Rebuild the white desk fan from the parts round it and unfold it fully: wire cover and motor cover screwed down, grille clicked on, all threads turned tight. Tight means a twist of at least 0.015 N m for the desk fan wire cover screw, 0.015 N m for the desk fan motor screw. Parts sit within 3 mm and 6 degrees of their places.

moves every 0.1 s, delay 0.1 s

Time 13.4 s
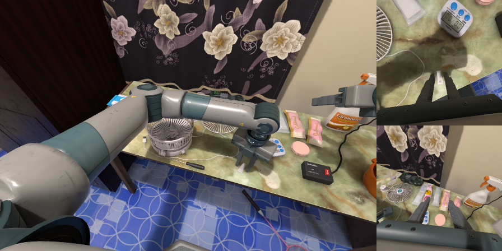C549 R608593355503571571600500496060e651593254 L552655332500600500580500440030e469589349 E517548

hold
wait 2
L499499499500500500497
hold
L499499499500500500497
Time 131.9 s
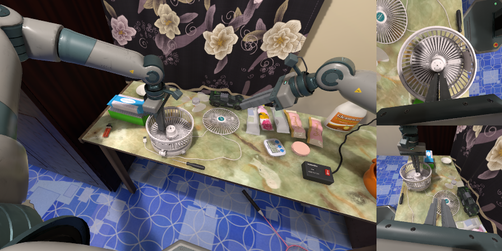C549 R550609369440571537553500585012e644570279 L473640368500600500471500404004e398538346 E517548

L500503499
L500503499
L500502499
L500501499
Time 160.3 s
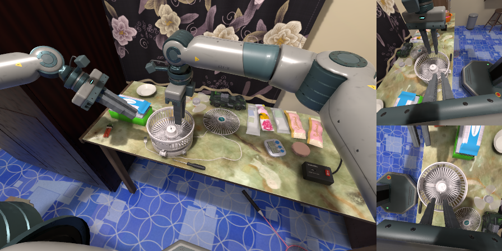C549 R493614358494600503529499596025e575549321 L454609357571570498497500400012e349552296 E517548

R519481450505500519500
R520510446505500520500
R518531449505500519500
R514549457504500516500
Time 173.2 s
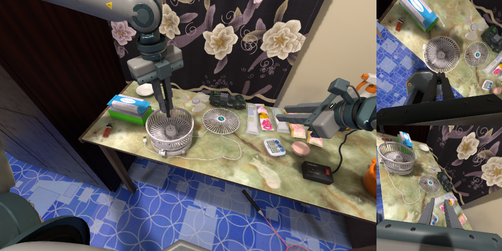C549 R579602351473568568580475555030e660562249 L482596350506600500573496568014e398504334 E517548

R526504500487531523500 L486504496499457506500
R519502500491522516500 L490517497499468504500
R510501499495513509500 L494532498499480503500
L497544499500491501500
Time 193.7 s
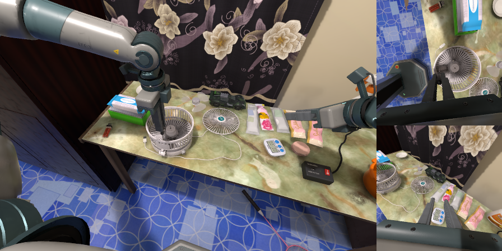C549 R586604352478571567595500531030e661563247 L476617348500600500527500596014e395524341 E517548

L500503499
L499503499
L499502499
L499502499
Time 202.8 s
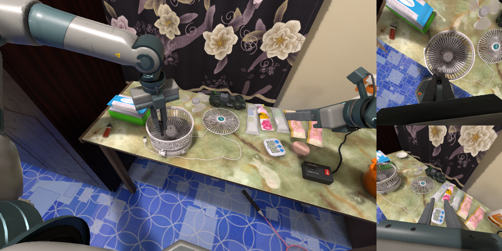C549 R586604352478571567595500531030e661564248 L476618348500600500598500520014e395528342 E517548

L499503499500575500500e500506502
L499503499500575500500
L499504499500575500500
L499504499500574500500e500507502
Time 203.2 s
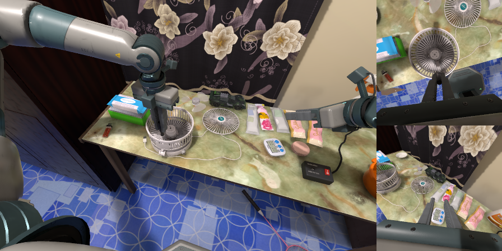C549 R586604352478571567595500531030e661563248 L476618348500600500586500449014e394530343 E517548

L499504499500575500500e499504501
L499504500500575500500e499503501
L499504500500575500500e501506502
L499504500501575500500e498506501
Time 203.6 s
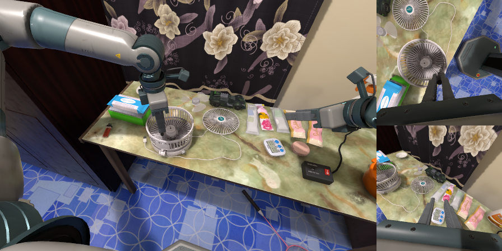C549 R586604352478571567595500531030e661563248 L477618349500600500509500400014e394531343 E517548

L498504499501575500500e498506501
L498504499501575500500e498507501
L499504500501575500500e500507502
L499504500500575500500e501507502
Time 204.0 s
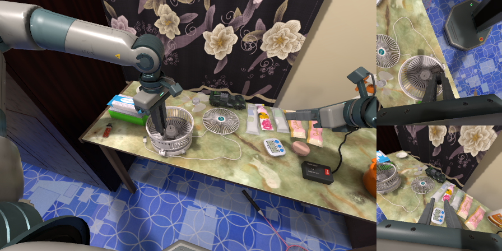C549 R586604352478571567595500531030e661563248 L476618348500600500440500420014e393532343 E517548

L499504500500575500500e501506502
L499504500501575500500e499505501
L499504500501573500500e501506502
L499504500501554500500
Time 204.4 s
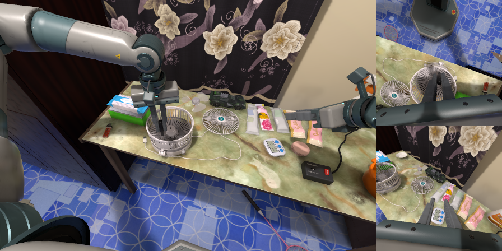C549 R586604352478571567595500531030e661564248 L476618348500600499400500491014e393533343 E517548

L499504500501532500500
hold
hold
hold
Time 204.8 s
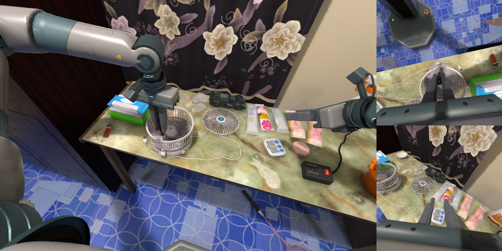C549 R586604352478571567595500531030e661564248 L476618348500600499407500537014e393534343 E517548

hold
L499493500
L499483500501497500500
L499481500501478500500
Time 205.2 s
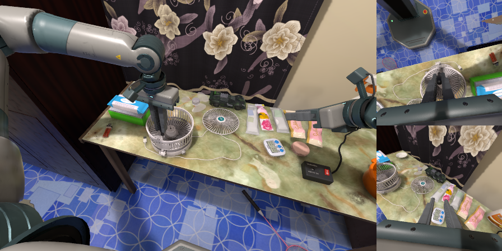C549 R586604352478571567595500531030e661564248 L476618348500600499407500538014e393534343 E517548

L500484499500456500500e501489498
L502484501500440500500e502485498
L504480504500433500500e504482498
L504482504500430500500e505485499
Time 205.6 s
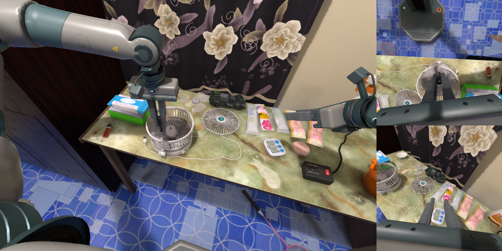C549 R586604352478571567595500531030e661563247 L476613348500600500400500501014e393530342 E517548

L504489503500429500500e505488500
L508495508500429500500e511490503
L514497514500430500500e517491506
L513498513500430500500e515490505
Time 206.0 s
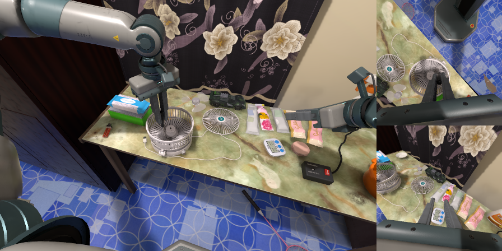C549 R586604352478571567595500531030e661563247 L478608350500600500430500429014e395526342 E517548

L510499510501430500500e513491504
L510499511501429500500e514491504
L514499515501429500500e519491506
L513499513500429500500e518491505
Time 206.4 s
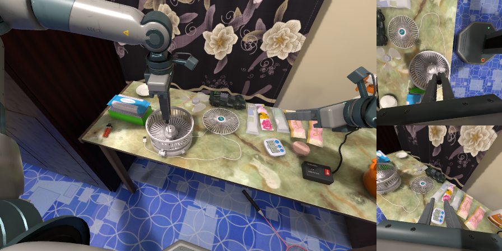C549 R586604352478571567595500531030e661563247 L482608354500600500502500400014e400522343 E517548

L510500509500430500500e514491503
L510501511501430500500e515491503
L513502514501430500500e520492505
L513501513501429500500e519491504
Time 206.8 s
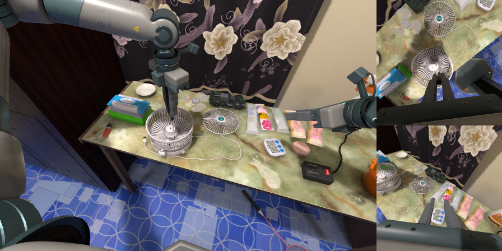C549 R586604352478571567595500531030e661563247 L486608359500600499573500432014e405519344 E517548

L508503508500429500500e515491502
L504511504501429500500e511494502
L501519501501430500500e511498503
L501518501501430500500e511497503
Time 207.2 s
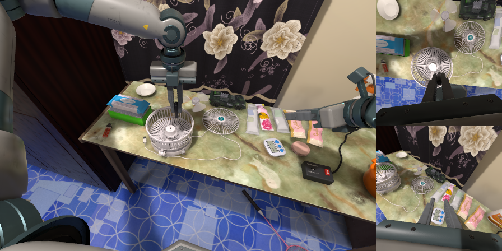C549 R586604352478571567595500531030e661563247 L489610362500600500600500506014e410516345 E517548

L500511500500430500500e510495501
L500503500500429500500e508491499
L499500499500433500500
L499499499500452500500
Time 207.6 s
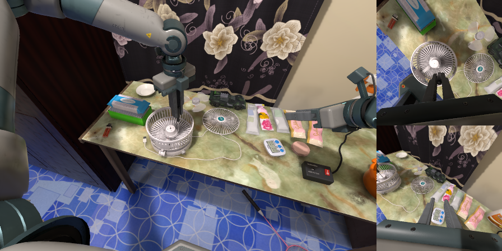C549 R586604352478571567595500531030e661563247 L490615363500600500565500576014e413514345 E517548

L499500499500473500500
L499499499
hold
hold
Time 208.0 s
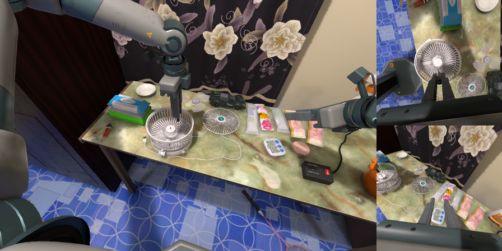C549 R586604352478571567595500531030e661563247 L490615363500600500528500596014e414512345 E517548

hold
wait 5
L498499500500492500500e502496499
L496499500500486500500
L496500500500486500500
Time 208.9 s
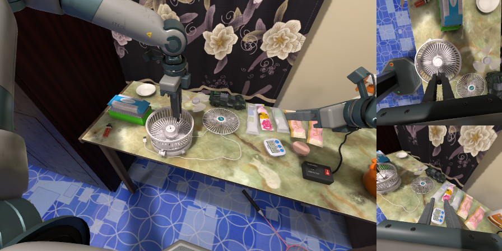C549 R586604352478571567595500531030e661563247 L490614363500600500524500597014e414511344 E517548

L497503500
L498504500
L499504500
L499503499
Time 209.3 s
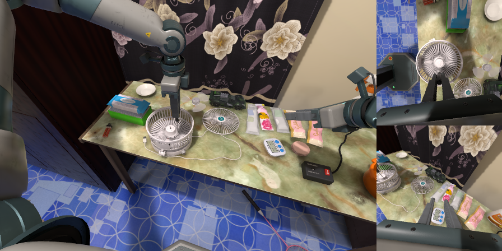C549 R586604352478571567595500531030e661563247 L489615363500600500514500599014e414511344 E517548

hold
hold
hold
L499500499
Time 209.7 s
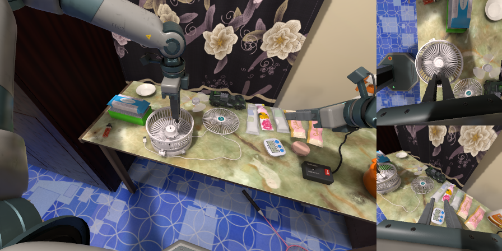C549 R586604352478571567595500531030e661563247 L489616363500600500514500599014e414511344 E517548

L499502499
L499503500
L500503499
L500502500
L500502499
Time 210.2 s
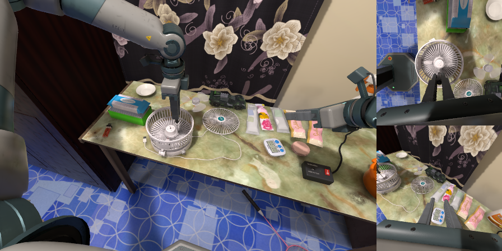C549 R586604352478571567595500531030e661563247 L489617363500600500514500599014e415512345 E517548

L499502499
L499502499
hold
hold
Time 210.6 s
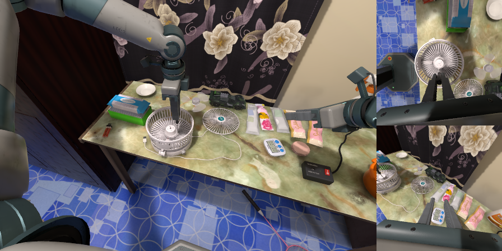C549 R586604352478571567595500531030e661563247 L489618363500600500514500599014e415512345 E517548

L500501499500523500500e487527507
L500501499500547500500e483537509
L499501500500565499500
L499501500499572499500
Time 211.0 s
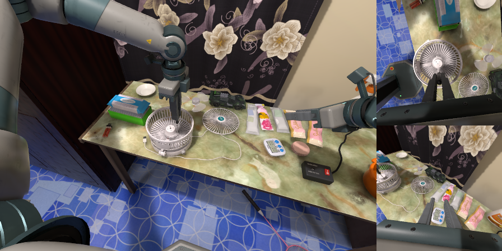C549 R586604352478571567595500531030e661563247 L489618363499600500543500590014e413517346 E517548

L499501500500574499500
L499501499500574499500e497513503
L499502499500574499500
L499502499500574500500
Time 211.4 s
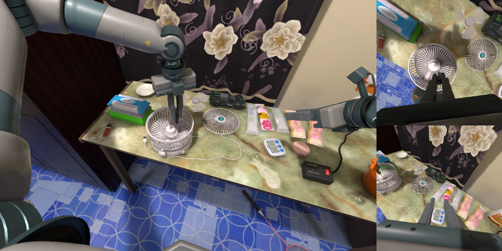C549 R586604352478571567595500531030e661563247 L489618363500600500595500530014e409524348 E517548

L499502499500575500500e499509502
L499502499500575500500
L499502499500575500500
L499502499500575500500
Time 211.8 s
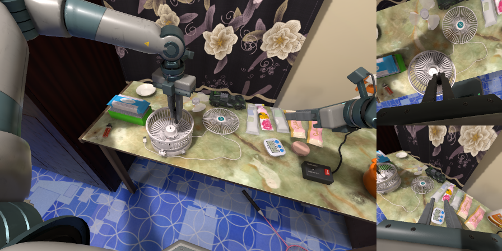C549 R586604352478571567595500531030e661563247 L489618363500600500580500440014e408528348 E517548

L499502499500575500500e499509502
L499502499500574500500
L499502499500574500500
L499502499500574500500e500509502
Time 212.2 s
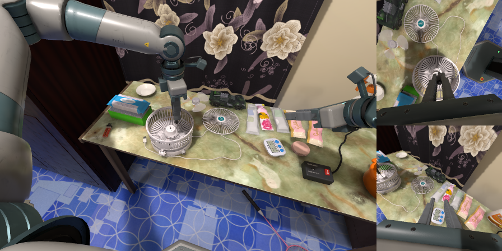C549 R586604352478571567595500531030e661563247 L489618363500600500519500402014e408529349 E517548

L499502500500575500500
L499502500500575500500
L499502500500575500500e500508502
L499502500501575500500
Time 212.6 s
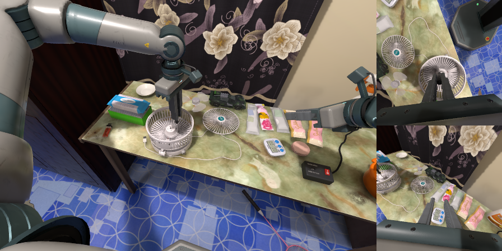C549 R586604352478571567595500531030e661563247 L489618363500600500431500427014e407533349 E517548

L499502500501575500500
L499502500501574500500e499506501
L499502500501574500500
L499502500500574500500
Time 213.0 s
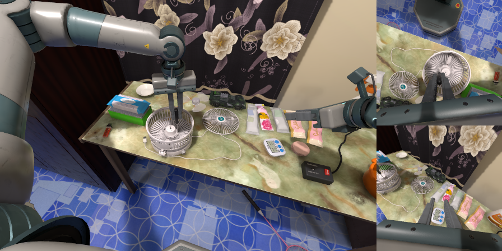C549 R586604352478571567595500531030e661563247 L489618363500600500400500492014e407534349 E517548

L499502500501575500500e499506501
L499502500501575500500
L499502500501574499500
L499502500501558500500
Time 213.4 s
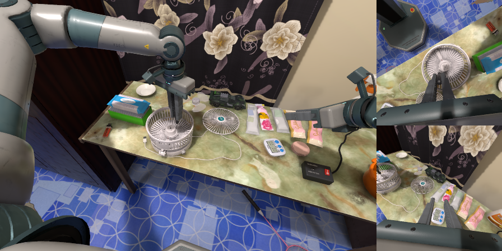C549 R586604352478571567595500531030e661563247 L489618363500600500435500576014e406536349 E517548

L499502500500535500500
hold
hold
hold
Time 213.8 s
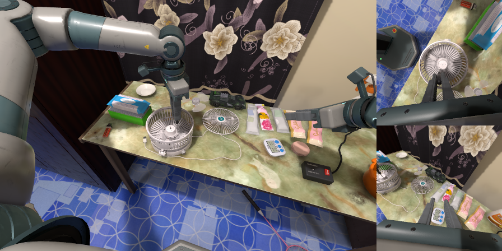C549 R586604352478571567595500531030e661563247 L489618363500600499461500592014e406537350 E517548

hold
hold
hold
L499498500
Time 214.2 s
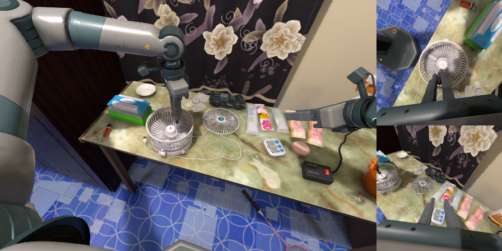C549 R586604352478571567595500531030e661563247 L489618363500600500461500592014e406537350 E517548

L499495500501496500500
L499494499501477500500e500493499
L500494499501455500500e501490499
L500496498500437500500e501491499
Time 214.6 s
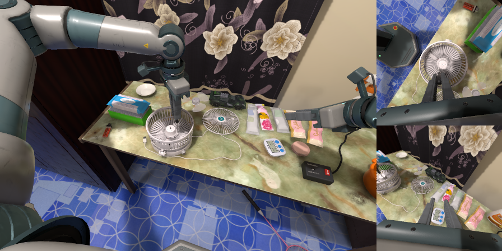C549 R586604352478571567595500531030e661563247 L489617363500600500450500586014e406537349 E517548

L500496499500429499500e503495500
L500497499500427499500e503496500
L500498499500426500500
L499499499500426500500e503494500
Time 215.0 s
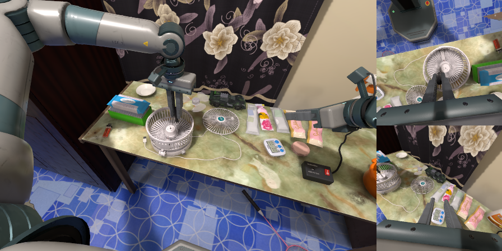C549 R586604352478571567595500531030e661563247 L489616363500600500403500525014e406534349 E517548

L500499499500426500500
L500499499500426499500e502493499
L500499499500426499500
L499499499500426499500
